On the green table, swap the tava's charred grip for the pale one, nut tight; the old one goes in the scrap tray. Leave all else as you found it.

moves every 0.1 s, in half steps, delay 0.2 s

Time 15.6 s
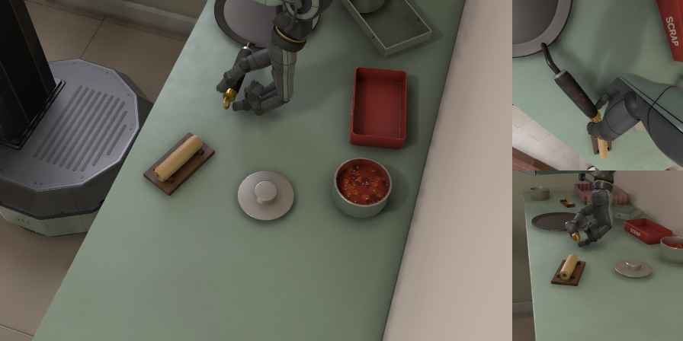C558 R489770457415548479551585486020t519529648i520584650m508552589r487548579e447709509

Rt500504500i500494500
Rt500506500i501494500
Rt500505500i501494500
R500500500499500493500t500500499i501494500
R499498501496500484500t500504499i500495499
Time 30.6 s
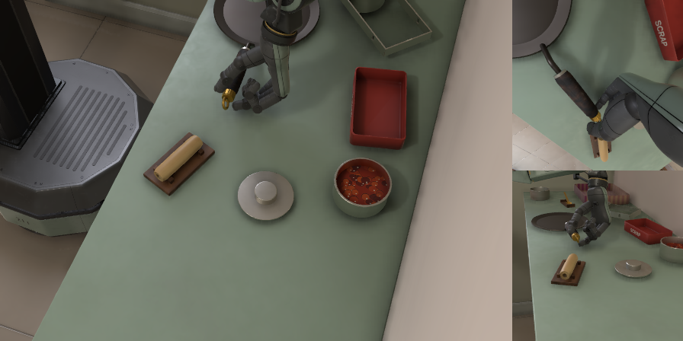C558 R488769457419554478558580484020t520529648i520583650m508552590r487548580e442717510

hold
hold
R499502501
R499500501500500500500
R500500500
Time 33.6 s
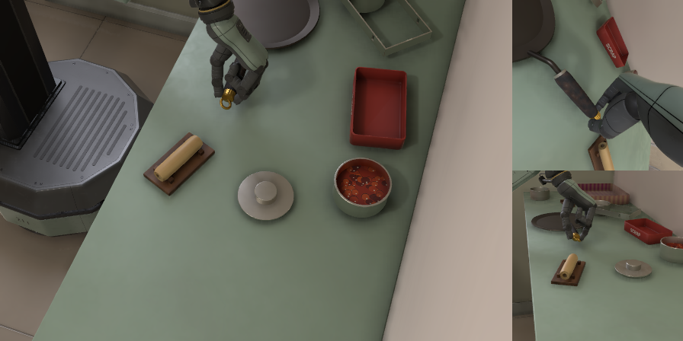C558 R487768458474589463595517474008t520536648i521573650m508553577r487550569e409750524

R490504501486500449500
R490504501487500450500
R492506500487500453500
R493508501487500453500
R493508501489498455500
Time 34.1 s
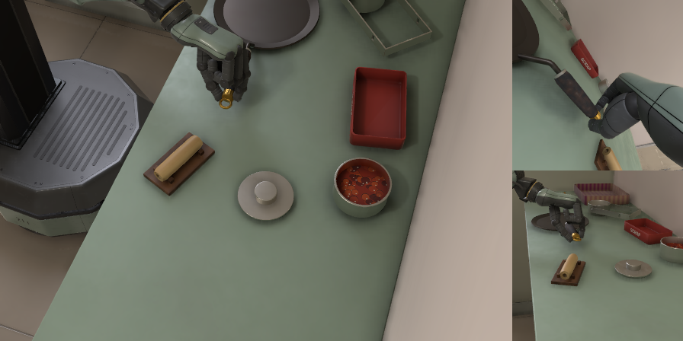C558 R487768458518586452591467475008t520536648i521573650m508554576r487552568e384761537

R494508500489498458500
R496508501490500465500
R497506500493502476500
R499504499
R499504499499500496500
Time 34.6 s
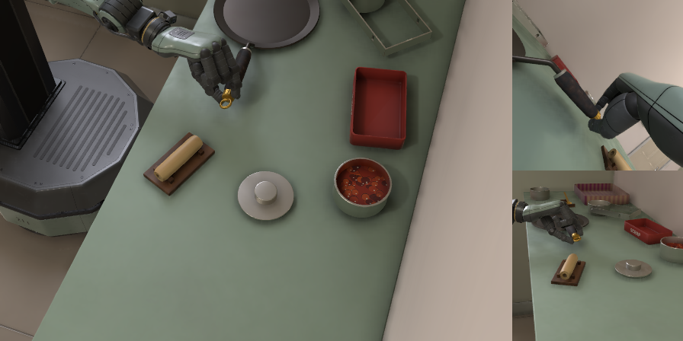C558 R486768458549566443571432481008t520536648i521573650m508554576r487552568e370763548

hold
hold
R501502499t501511497i502488496
R501502499500500503500t501504499i501495499
Rt500499500i500501500
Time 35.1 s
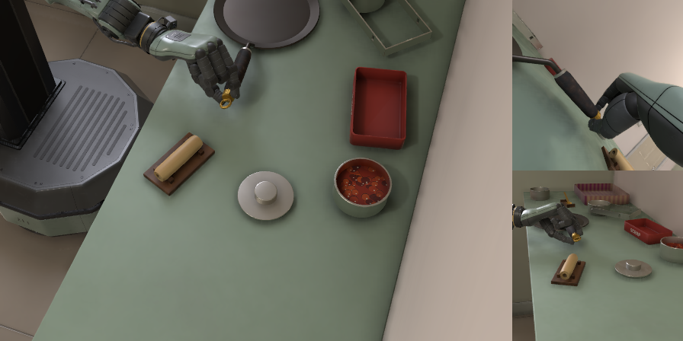C558 R486769458552562442566428482008t520537648i521574650m508554576r487552568e369763549

hold
R503500500503500508500t500499500
R504498499504500518500t500499500i500500499
R506496497507500530500t500497500i500502500
R507496499511500540500t500494500i499507500m500500502r500499503
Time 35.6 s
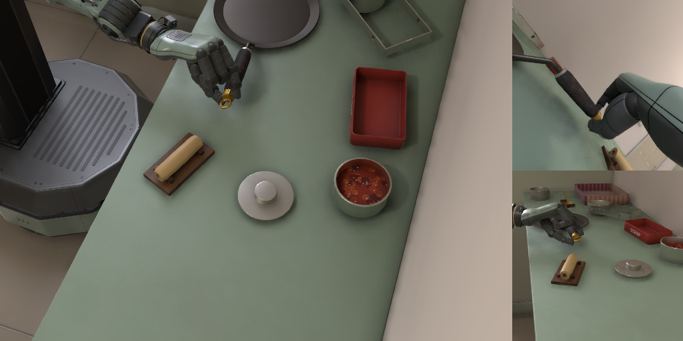C558 R486769458551564442568429482011t520535648i521576650m508554576r487552568e370763549

R507496499513500544500i499507500m500498508r500497507
R508494497511500545500i499504500m500498509r500497508
R508494497511500545500t500500501m499499509r500499507
R507496499514500548500m500500503r500500505
R508498497514500551500m500500503r500500503
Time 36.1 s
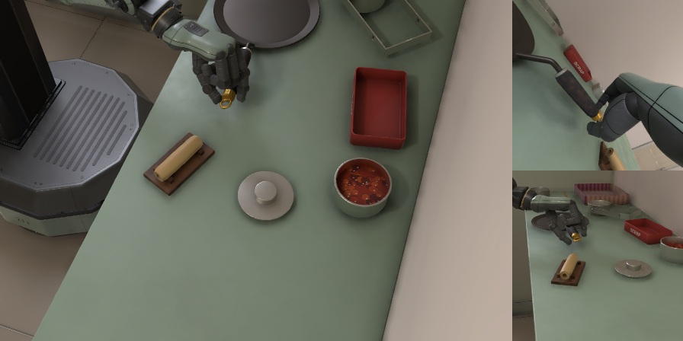C558 R486769458527581449587456477019t520529648i520583650m508552581r487549573e381761540

R511498497514500554500m500500503
R513500499515500558500r500500501
R511502500517500559500m500501502
R510502499515500558500
R510502499514500554500
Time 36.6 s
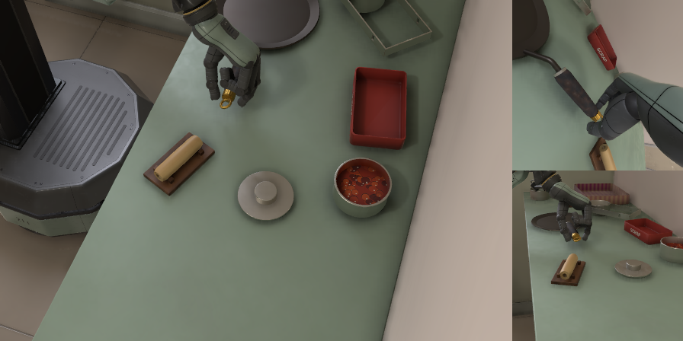C558 R487769457485590460596504474019t520529649i520583650m508551588r487549579e405752525

R508502500513500547500
R508502500511500540500
R507502499510500538500
R504504499508500534500
R504504499507500527500
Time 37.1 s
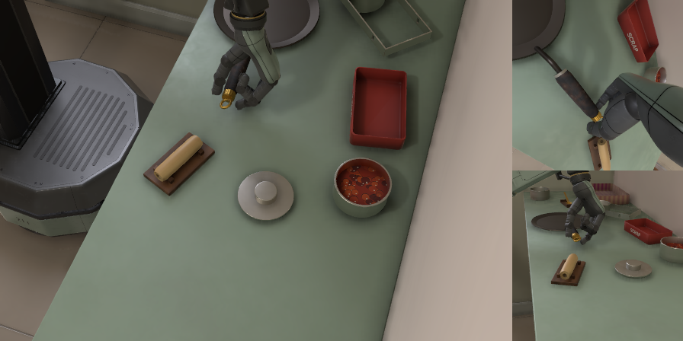C558 R488769457439575473580557479019t520530649i520583650m508552590r487549580e428735516

R504504499507500524500
R503504500507500524500
R503504500506500523500
R503504500506500520500
R503502500504500516500
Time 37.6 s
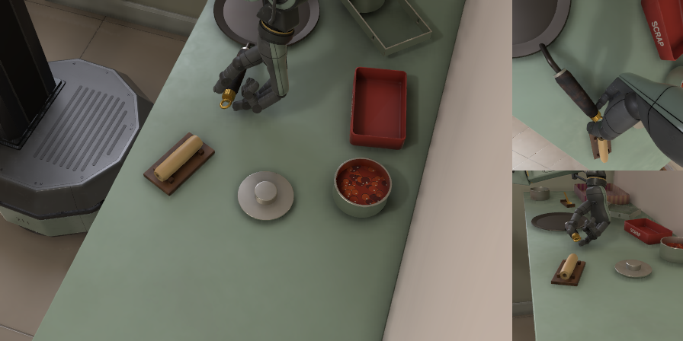C558 R488769457420556478560578484019t520530649i520583650m508552590r487549580e441719511

R503502500504498513500
hold
R500500500500500500500
hold
R500500500500500500500
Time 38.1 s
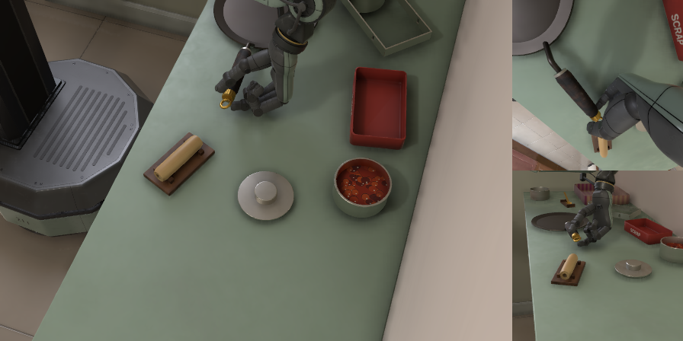C558 R488769457413545480548587487019t520530649i520583650m508552590r487549580e449704508

hold
hold
Rt500503500i500498500
Rt500506500i501496500
Ri501496500
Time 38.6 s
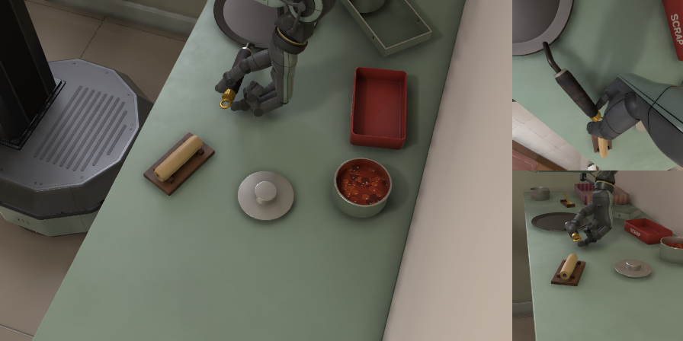C558 R488769457413545480548587487019t520530649i520583650m508552590r487549580e449705508

Rt500505500i501496500
Rt500500499i500496500
R500500500499500499500i500496500
R500500500499500493500t500499500i500496500
R500498500497500489500i500495500
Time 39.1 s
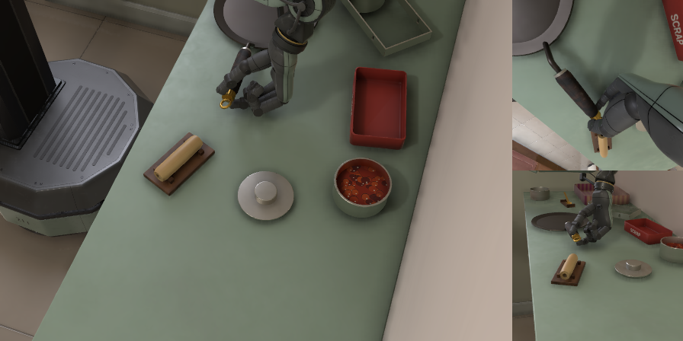C558 R488769457413545480548587487012t520535649i521578650m508552590r487549580e449705508

R497496500496500484500t500503499i500497499
R497496500494500480500t501510497i501493497m500500497r500500497
R496496501494500477500t501516496i502487496m500499496r500500496
R496496501494500477500t501516496i502486496m500500496
R496496499493500476500m500500496r500500497
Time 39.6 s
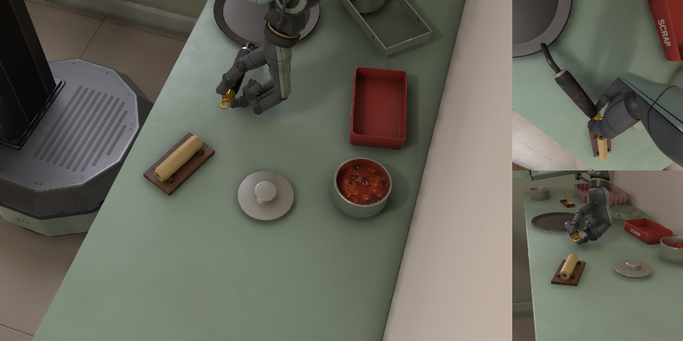C558 R488769457420555478559579484010t520535648i521574650m508552589r487549579e442718511

R494498500492500472500i502485495m500500496r500500497
R494498500492500466500m500500496r500500497
R494496500492500463500m500500496r500501497
R492496500490500459500m500500496r500501497
R492498500489500455500
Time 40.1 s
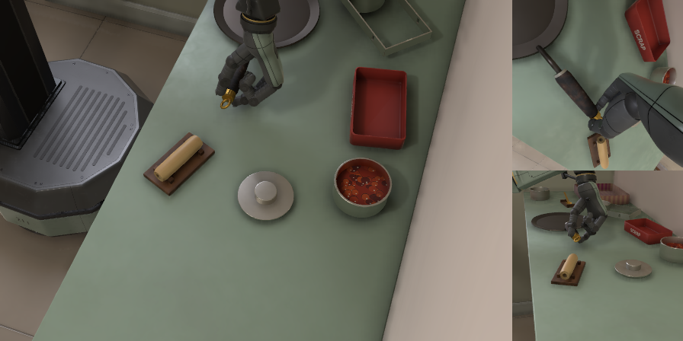C558 R488769457435571473576562480008t520536648i521574650m508552583r487549574e430733515

R490498501489500452500m500501497r500501497
R490500501486500449500
R489500500487500448500
R489502503486500446500m500501499r499501499
R490504501486502446500
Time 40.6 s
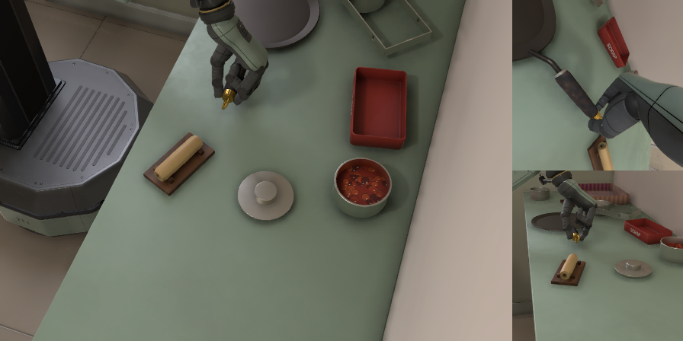C558 R487768457469588464594523475008t520536648i521574650m509553577r487550569e409750523

R490504501487500448500
R490504501487500450500
R492506500487500453500
R493506501487500453500
R493508501487500453500
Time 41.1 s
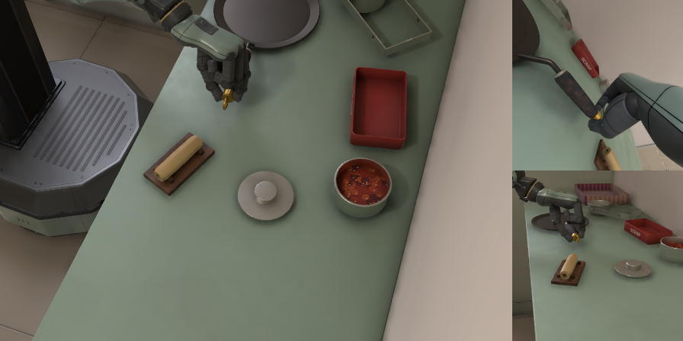C558 R487768458517586452591468475009t520536648i521574650m509554576r486552568e385761537

R494508500489498455500
R496506501490500465500
R497506500493502476500
R499504499496500487500t501513496i502487496
Rt502512497i502489497
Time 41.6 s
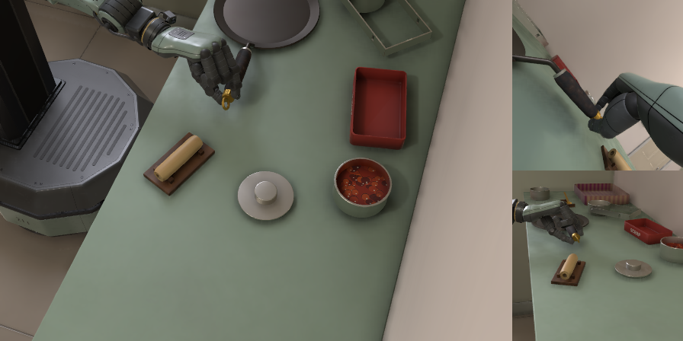C558 R486768458548567443571432481009t520536648i521574650m509554576r486552568e371763548

Rt501506498i501494498m500500499r500500499
Rt501505499
hold
hold
Rt500504499i500496499
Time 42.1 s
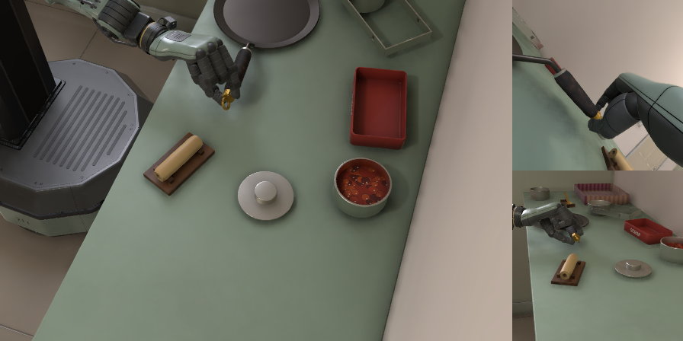C558 R486769458552563442567428482009t520536648i521575650m509554575r486552567e369763549

Rt500501500i500499500
Rt500499500i500501500
hold
Rt500499500i500501500
Rt500499500i500501500
Rt500496500i499504500
R500500500t500496500
Ri500504500m500499504r500499503
Ri500503500m500499507r501497507
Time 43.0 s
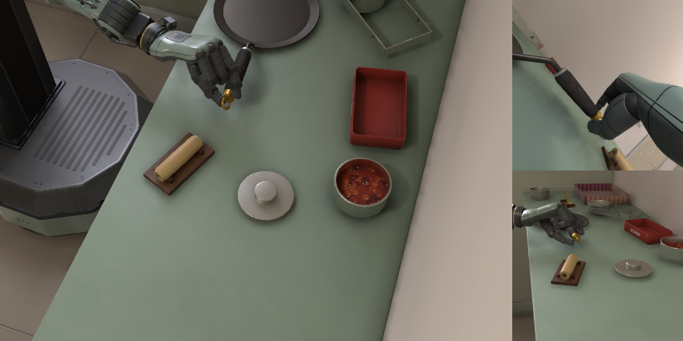C558 R486769458552563442567428482014t520533648i521578650m509554575r486551567e369763549

Rm499500507r501498509
Rm499500507r501498507
R501500501503500503500m500500503r500500505
R503498500503500511500t500499500m500500503r500500503
R504496499504500521500m500500503r500500502
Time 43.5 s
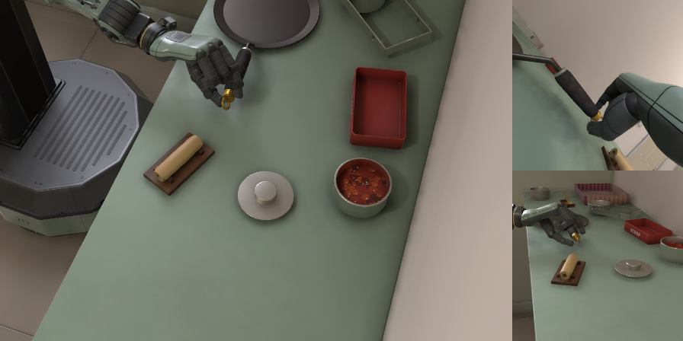C558 R486769458552563442567428482019t520530648i520583650m508553584r487548577e370763549

R504496499508500534500
R506494497511500540500m500500503r500500501
R507496499513500544500
R507496499513500547500m500500502
R508496497511500545500
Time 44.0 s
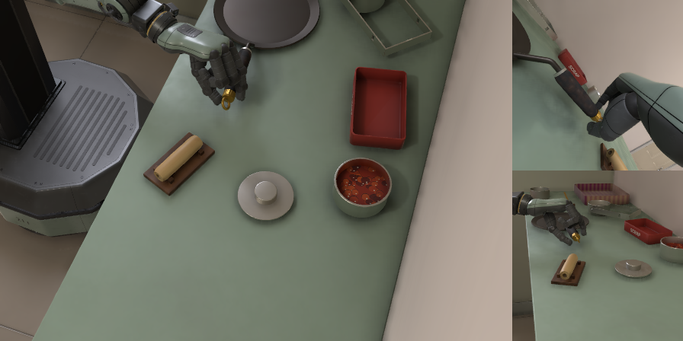C558 R486769457532579448584451478019t520529648i520583650m508553588r487548579e376762544

R510498499513500550500
R510498499514500554500
R511498497515500555500
R511500497515500558500
R511500500515500558500
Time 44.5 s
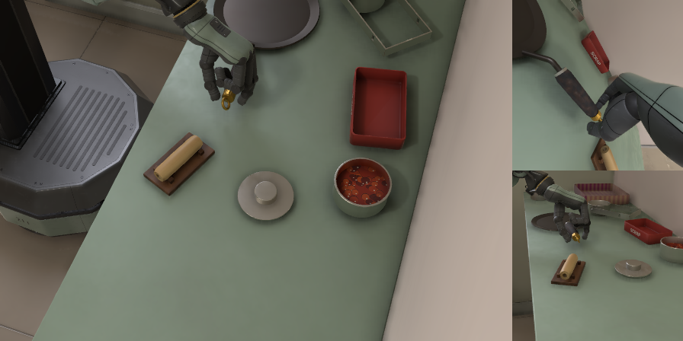C558 R487769457497590457596491475019t520529648i520583650m508552590r487548580e396757530

R510502499515502555500
R510502499514500551500
R508502500511500545500
R508504500510500541500
R507504499510500538500
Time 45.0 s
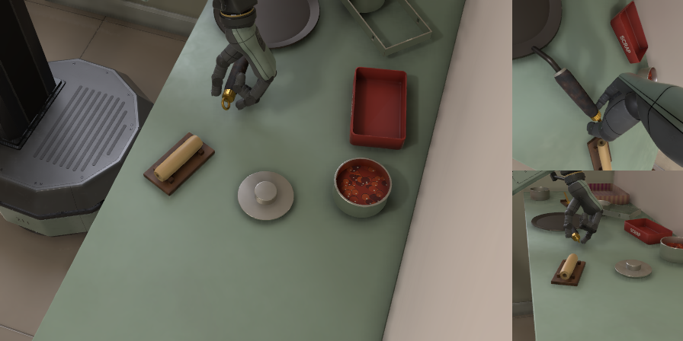C558 R488769457447580471585548477019t520529648i520583650m508552590r487548580e422740518

R504504499508500531500
R503504500506500525500
R503504500506500523500
R503502500506500523500
R504504499506500523500
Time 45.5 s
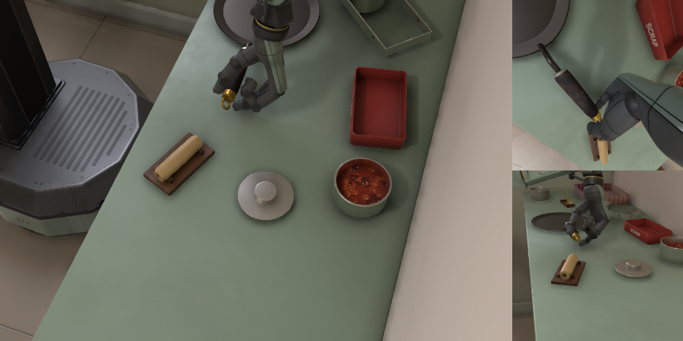C558 R488769457425562476566572482019t520529648i520583650m508552590r487548580e437725512

R504504499506498520500
R503502500504498516500
R500502500503500511500
hold
hold
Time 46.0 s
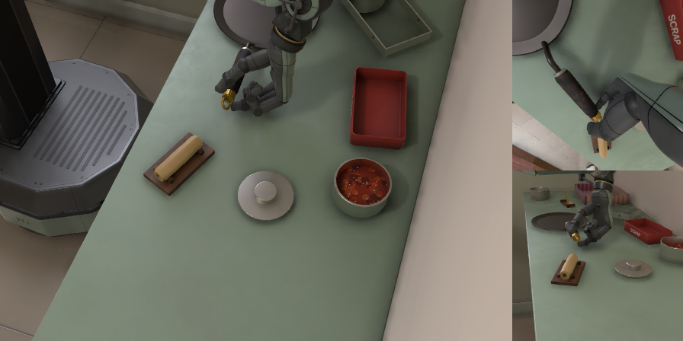C558 R488769457414547479550585486019t520529648i520583650m508552590r487548580e447709509

R501500501501500499500
hold
R500500500
hold
Rt500502500i500498500
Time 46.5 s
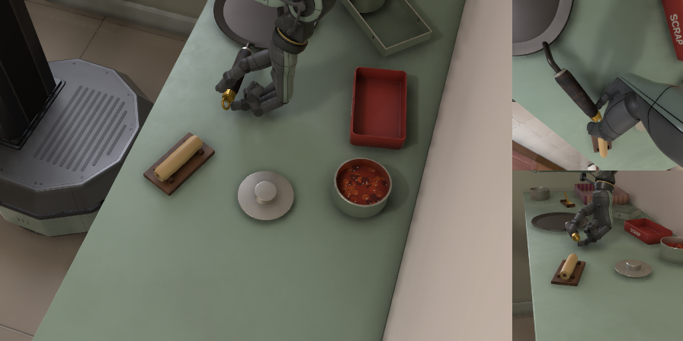C558 R488769457413545480548587487019t520529648i520583650m508552590r487548580e449705508

Rt500504500i500496500
Ri500496500
Rt500503500i500496500
Rt499503500i500496500
Rt500503500i501496500
Rt500498500i501495500
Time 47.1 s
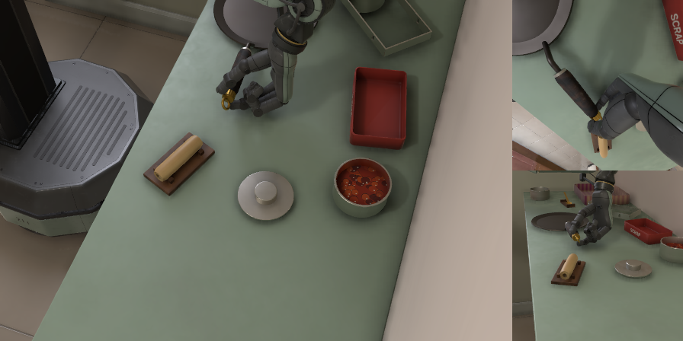C558 R488769457413545480548587487013t520533648i521579650m508553590r487548580e449705508

Rt500499500i500499500
Rt500506499i500495498m500500499r500500499
Rt501511498i501490497m500499496r500500496
Rt501509498i501492498
Ri501492498m500500496r500500496
Rt500508498i501491498m500500496r500500497
